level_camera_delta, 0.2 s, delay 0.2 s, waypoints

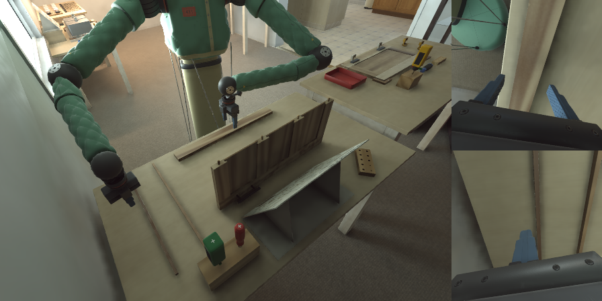R -403 699 472, 0 100 0, 74 0 67, 0. L -27 720 967, 0 100 0, 58 0 -81, 80. Base. Camera 782, -5 69 72, 100 7 0

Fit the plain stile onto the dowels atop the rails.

R500500500 L502542499 B500500500
